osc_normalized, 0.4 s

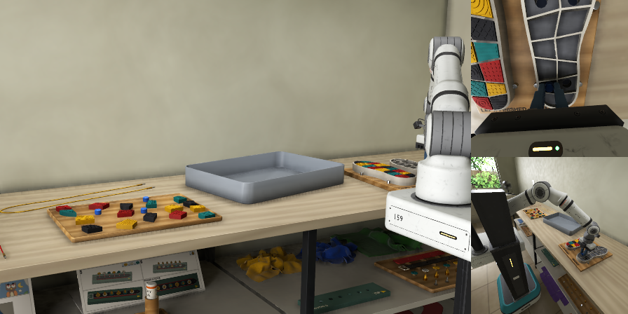R -410 -491 58, 0 -1 -100, -100 4 0, 18. Base. Camera 1209 1010 492, -47 -86 -19, -88 48 1

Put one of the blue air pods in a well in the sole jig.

[0.002, -0.001, -0.003, 0.000, 0.000, 0.000, 0.41, 0.000, 0.000, 0.000]
